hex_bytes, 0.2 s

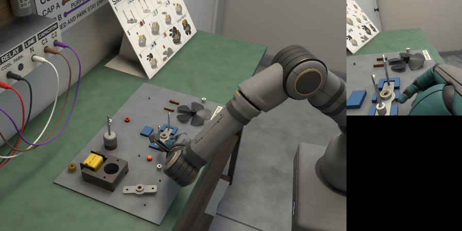R 3 711 744, -55 63 55, 70 -2 72, 12, tips 13 22 105, 13 57 106, 6 36 62. Base. Camera 1608, 2 63 77, 100 -3 0

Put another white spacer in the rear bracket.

7B478B77694F7DB6F1D8D800800800800800800800800800800800800
